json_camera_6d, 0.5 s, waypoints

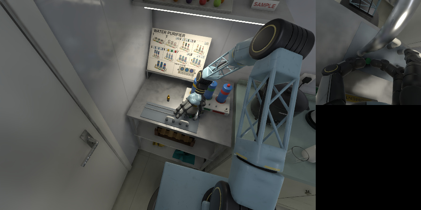R 227 78 998, -22 89 40, -96 -14 -23, 11, tips 0 -19 158, 30 105 172, 0 15 160, -30 104 172. Base. Camera 1673, 0 -59 -81
{"arm": {"position": [0.227, 0.078, 0.998], "rotation": [0.144, 0.435, -0.889, -0.964, -0.141, -0.225], "gripper": 0.011, "thumb": [0.000, -0.019, 0.158], "index": [0.030, 0.105, 0.172], "middle": [0.000, 0.015, 0.160], "ring": [-0.030, 0.104, 0.172]}, "base": [0.000, 0.000, 0.000]}

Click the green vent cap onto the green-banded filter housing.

{"arm": {"position": [0.227, 0.073, 0.991], "rotation": [0.148, 0.443, -0.884, -0.962, -0.144, -0.233], "gripper": 0.000, "thumb": [0.000, -0.014, 0.155], "index": [0.030, 0.098, 0.175], "middle": [0.000, 0.008, 0.156], "ring": [-0.030, 0.099, 0.175]}, "base": [0.001, 0.000, 0.000]}
